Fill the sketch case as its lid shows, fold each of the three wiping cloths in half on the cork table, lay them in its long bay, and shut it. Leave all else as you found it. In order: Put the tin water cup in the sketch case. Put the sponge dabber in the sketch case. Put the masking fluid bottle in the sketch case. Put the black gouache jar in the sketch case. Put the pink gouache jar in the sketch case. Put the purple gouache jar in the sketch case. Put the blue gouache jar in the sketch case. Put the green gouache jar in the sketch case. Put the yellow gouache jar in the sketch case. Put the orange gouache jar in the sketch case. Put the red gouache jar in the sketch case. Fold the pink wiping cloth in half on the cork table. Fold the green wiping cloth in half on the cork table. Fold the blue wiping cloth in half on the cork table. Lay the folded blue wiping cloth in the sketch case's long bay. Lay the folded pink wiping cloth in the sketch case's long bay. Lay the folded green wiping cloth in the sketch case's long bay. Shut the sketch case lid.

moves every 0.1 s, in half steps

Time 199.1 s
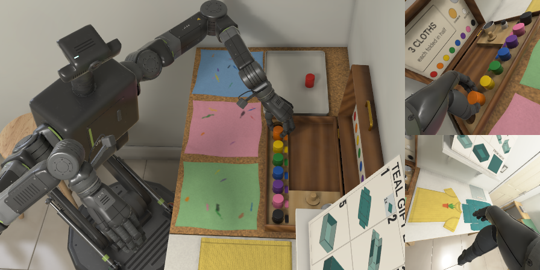C550 R427769406500600500577500436096t515488623i521606624m504606625r487607622l472604602e342760402 L530845536500600500416500554026t514475624i524435625m506433625r490457556l478458551e481792623

L497508501
L497508501
L498508499
L499506502
L499506502
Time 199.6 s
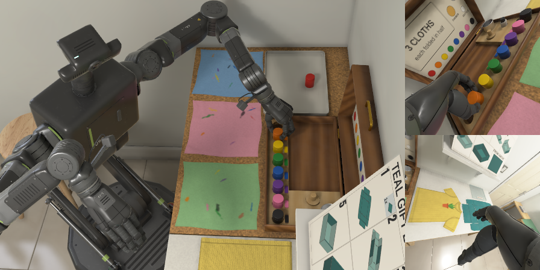C550 R427769406500600500577500436096t515488623i521606624m504606625r487607622l472604602e342760402 L530847536500600500416500555026t514475624i524435625m506433625r490457556l478458551e481792623

L497506501
L497508501
L497496501
L499496502
Lt503483496i498508498
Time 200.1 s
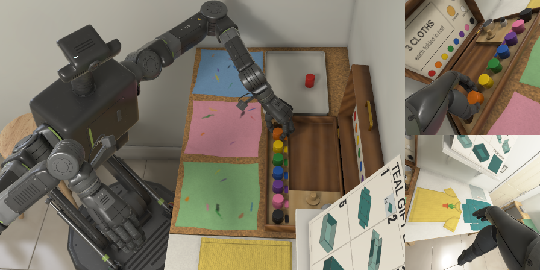C550 R427769406500600500577500436096t515488623i521606624m504606625r487607622l472604602e342760402 L530847536500600500416500554026t514475624i524435625m506433625r490457556l478458551e481792623

hold
hold
hold
Lt500491498i499504499m500504499
Lt499500500i500501500m500501500
Lt500501500i500499500m500499500
